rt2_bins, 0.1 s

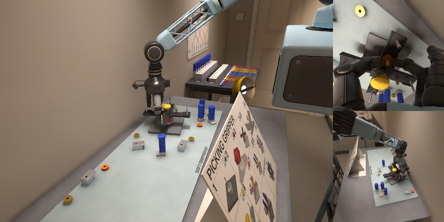R 644 -231 86, 0 1 -100, 60 -80 -1, 20, tips 0 -24 157, 30 101 173, 0 19 159, -30 111 168. Camera 173 515 505, 44 -79 -43, -88 -47 -4

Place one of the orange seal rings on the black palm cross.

0 128 128 128 128 128 128 218 128 128 128 128 128 128 128 128 128 128 128 128
